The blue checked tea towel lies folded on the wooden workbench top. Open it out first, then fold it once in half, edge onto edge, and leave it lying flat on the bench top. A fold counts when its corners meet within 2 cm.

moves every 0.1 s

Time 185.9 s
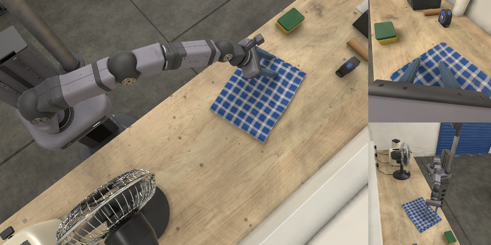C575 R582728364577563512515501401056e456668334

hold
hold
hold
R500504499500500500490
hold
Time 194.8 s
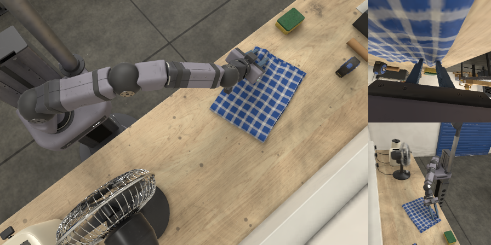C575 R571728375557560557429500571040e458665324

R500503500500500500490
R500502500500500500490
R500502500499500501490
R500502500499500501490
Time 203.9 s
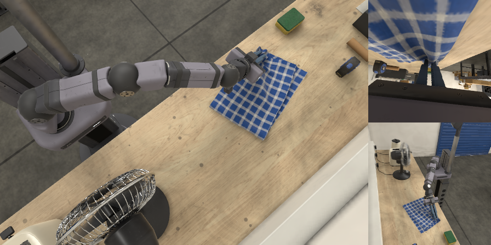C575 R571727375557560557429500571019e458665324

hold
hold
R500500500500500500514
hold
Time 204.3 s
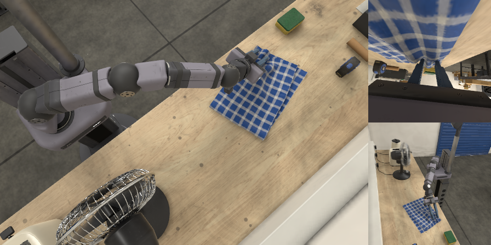C575 R571727375556560557429500571034e458665324

R500501500500500500514
hold
R500501500500501500514
hold
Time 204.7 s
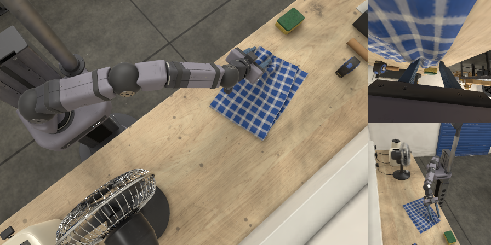C575 R571727375557560557430499571062e458665324

R500501500
hold
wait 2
R502491498
R505483497500501500500
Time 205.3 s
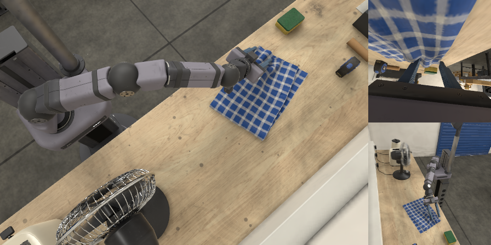C575 R572725375557560556430500571062e458664324

R506479497500502500500
R504482498499502500500
R502489499
R501496500
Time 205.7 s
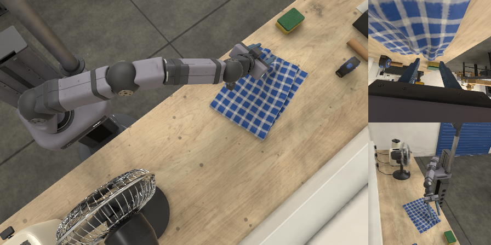C575 R573719374558560555431500573062e457663324

hold
hold
R501505501501501499494
R501509501
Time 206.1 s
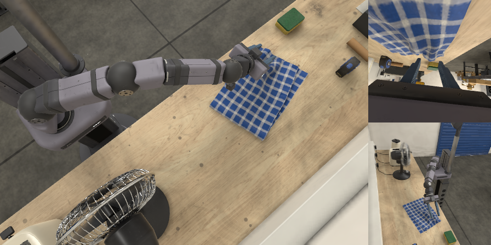C575 R573720374559559555432500573056e457663324

R501512502
R502512502501501500500
R502511502501501499500
R501509501501501499500
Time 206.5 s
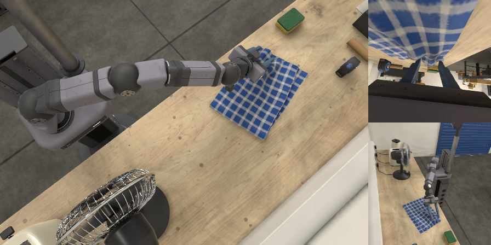C575 R574725375560558555433500574056e458665325

hold
R500501500
R500500500
R500500500500500500486
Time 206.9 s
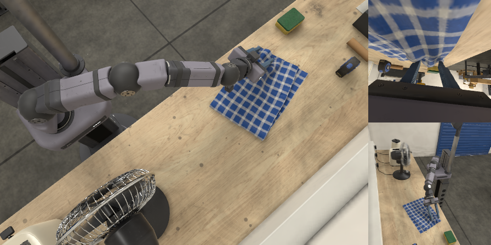C575 R574726375561558555433500574051e458665325

hold
hold
hold
R500500500500500500490
R500500500500500500490
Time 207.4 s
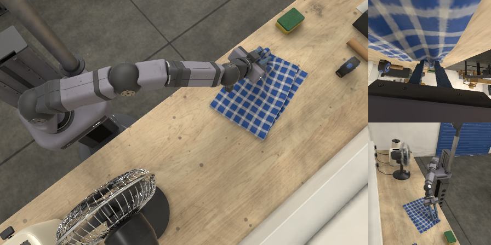C575 R574726375561558555433500574032e458665325

R500500500500500500497
hold
hold
hold
R500500500500500500490
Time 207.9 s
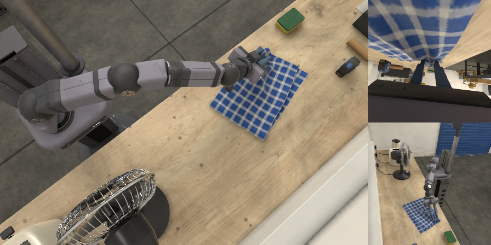C575 R574726375561558555433500574029e458665325

hold
R500501500500500500497
hold
R500501500500500500492
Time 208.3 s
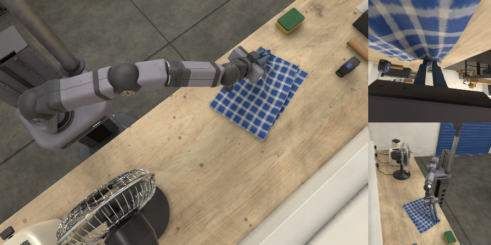C575 R574726375561558555433500574017e458665325

R500501500500500500492
R500500500500500500495
hold
hold
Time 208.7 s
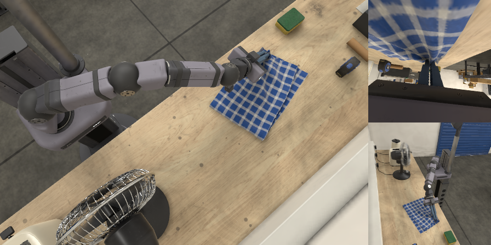C575 R574726375561557555433500574005e458665325

hold
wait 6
R499494498
R498486495499500501500
R497480490499501501500
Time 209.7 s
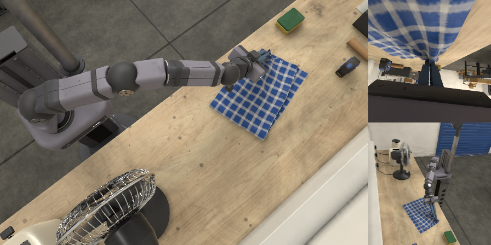C575 R574723374560558555433500574005e457663324

R497477486500503500500
R497481487
R498487491500502500500
R499494496
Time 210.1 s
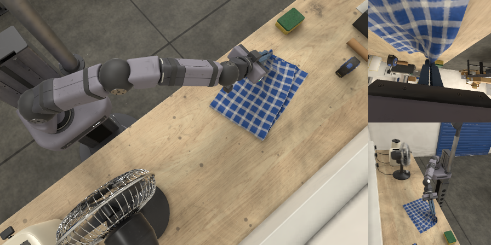C575 R572715369562558552436500577005e454656322

hold
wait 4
R500501500
R500505502
R500509505
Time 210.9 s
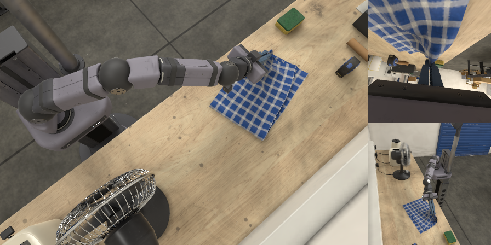C575 R572715369562558552436500577005e454656322

R501512508
R501513508499501500500
R500513508
R500512507
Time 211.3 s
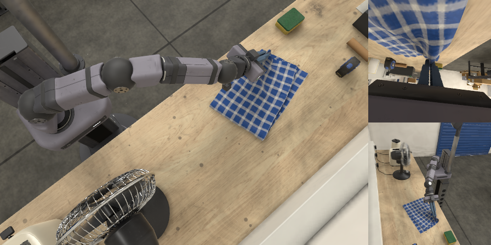C575 R572721372563559551436500577005e455658324

R500511506
R500510506500500500515
R500506504
hold
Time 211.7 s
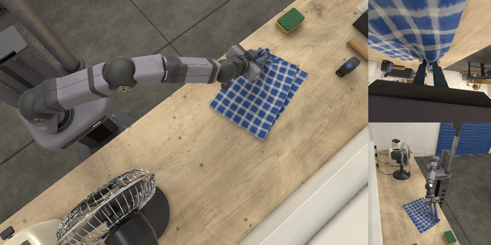C575 R572725375563559551437500577020e456660326

hold
R499500499500501500520
R500500500
R500500501500500500506
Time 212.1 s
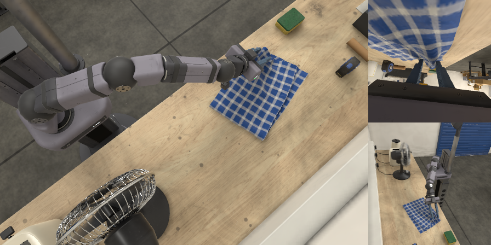C575 R572725375563559551437500578040e456660326

R500500500
hold
hold
R500500500
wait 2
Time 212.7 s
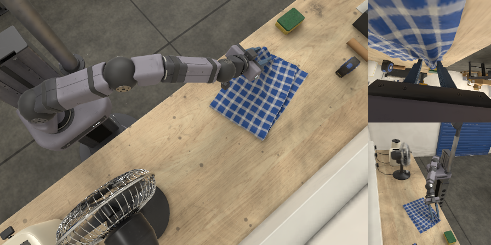C575 R572725375563559551437500578046e456660326

R501498504500501501494
R503495509499502502500
R503494511499502502500
R503495509499502502500
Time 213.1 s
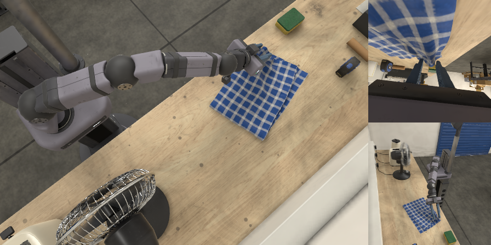C575 R574723378563561549439500579040e456662328

R502497505499502501500
hold
hold
R500500499500500500489
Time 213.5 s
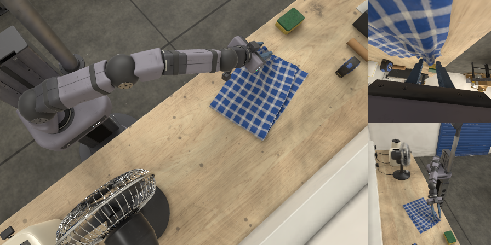C575 R574722379563561547440500580040e456663329

hold
hold
hold
R500500500500500500487
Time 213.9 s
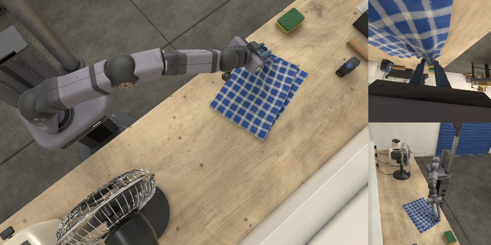C575 R574722379563561547440500580017e456663329

hold
R500500500500500500492
R500500500500500500492
R500500500500500500495
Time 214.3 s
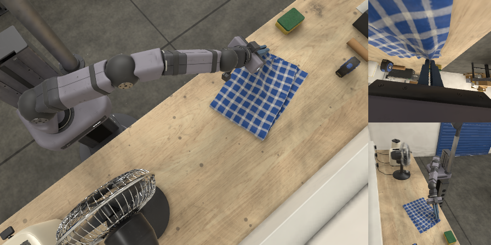C575 R574722379563561547440500580005e456663329

hold
hold
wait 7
R499494497
R499487493
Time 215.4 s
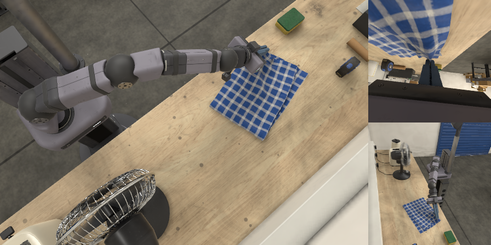C575 R574721378563561547440500580003e456662329

R498481489
R498480487500499500500
R499482490
R499488493
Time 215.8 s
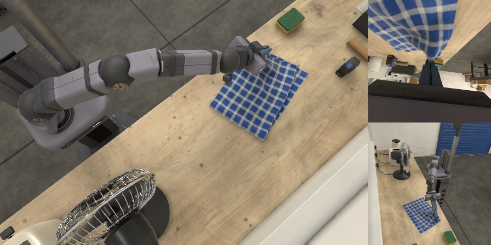C575 R573713373563561548440500580003e454657326

R500494496
hold
hold
R500500501
hold
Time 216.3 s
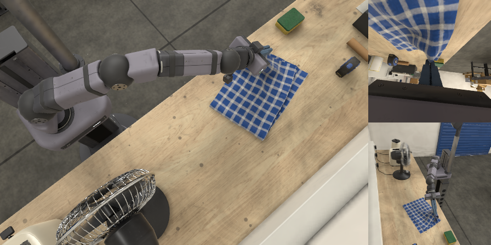C575 R573712373563561548440500580003e454656325

hold
R497494493500504501500
R493487484501508502500
R488479476501511503500
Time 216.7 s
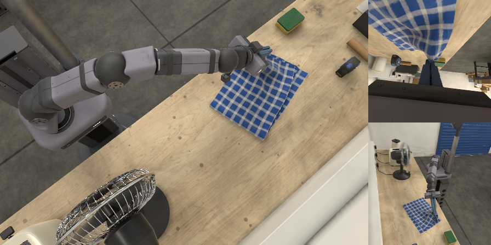C575 R572709370565562545444499583003e452651325

R485477471501514503500
R484476468502516504500
R483476467502516504500
R484476467503517504500
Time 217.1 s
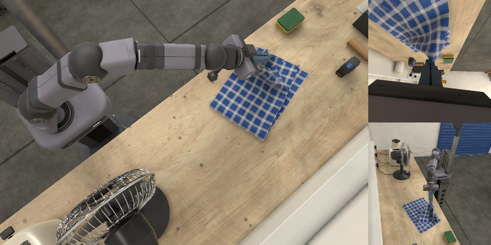C575 R565699356570564531464494593003e441637322

R484477467503517504500
R483478466503517504500
R482478466503517504500
R482479466503518503500
